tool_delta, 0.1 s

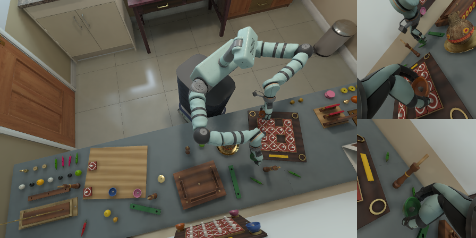R 393 1072 137, -1 100 -1, 35 -1 -94, 43, tips 13 7 104, 20 63 105, 5 63 105. L 475 1037 404, 1 100 0, -19 1 98, 43, tips 14 -10 105, 20 -66 105, 6 -66 105. Base. Camera 1182, -6 94 35, 100 7 0

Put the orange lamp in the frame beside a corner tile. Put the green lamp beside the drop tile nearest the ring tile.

R536493517499500509485t500509499i500496500m500495499 L502535534499500499485t500491499i500503499m500505499
